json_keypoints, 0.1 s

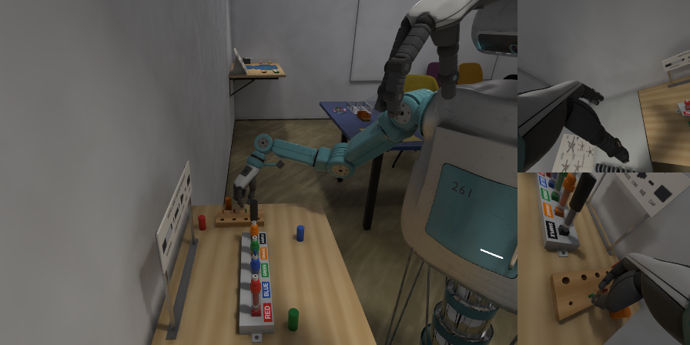R 341 -638 862, 0 0 -100, 99 15 0, 7, tips 15 31 124, 16 62 125, 7 44 74. L 472 27 1383, 0 0 -100, -100 0 0, 96, tips 15 12 123, 21 -106 124, 4 -106 125. Base. Camera 834 252 1465, -48 -77 -43, -85 53 -1
{"right": {"points": [341.5, -638.0, 982.4, 328.3, -640.1, 862.5, 354.6, -636.2, 862.4], "thumb": [15.4, 31.4, 124.1], "index": [15.6, 62.4, 125.0], "middle": [6.5, 43.5, 74.4]}, "left": {"points": [472.0, 27.5, 1502.7, 413.8, 27.5, 1382.8, 529.8, 27.5, 1382.6], "thumb": [15.2, 12.0, 123.1], "index": [21.2, -105.7, 124.2], "middle": [4.1, -106.2, 125.3]}, "base": [0.0, 0.0, 0.000]}

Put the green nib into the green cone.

{"right": {"points": [341.5, -637.8, 975.4, 328.2, -640.2, 855.5, 354.7, -636.2, 855.4], "thumb": [15.2, 30.7, 124.5], "index": [15.6, 62.3, 125.0], "middle": [6.5, 43.7, 74.4]}, "left": {"points": [472.0, 27.5, 1502.8, 413.8, 27.5, 1382.9, 529.8, 27.5, 1382.7]}, "base": [-0.2, -0.1, 0.000]}
